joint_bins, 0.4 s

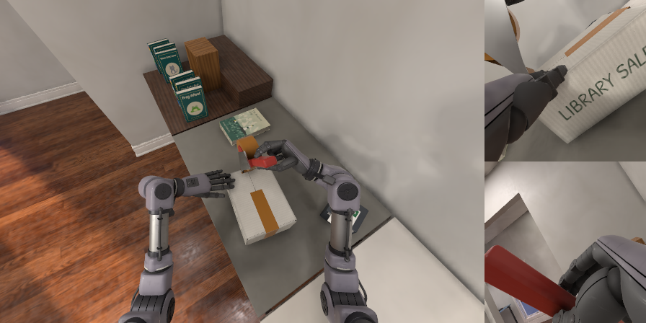R joints 16 7 117 84 -65 18, 509 -50 315, -15 97 -17, 88 21 41, 15, tips 9 26 124, 21 55 125, 5 58 126, -12 43 55, -28 40 51. L joints 13 2 108 50 -94 -54, 492 123 78, 10 -26 -96, -32 91 -28, 30, tips 56 -104 75, 30 -143 97, 5 -154 102, -20 -144 97, -44 -123 85. Torso joints 418. Base. Head 0 58. Camera 229 0 747, 53 0 -85, 0 -100 0

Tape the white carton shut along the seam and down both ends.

121 130 136 126 130 134 0 129 128 128 128 128 128 128 128 128 128 128 128 128 128 128 128 128 128 128 128 128 39 128 128 128 128 127 127 128 128 128 128 128 128 128 128 128 128 128 128 128 128 128
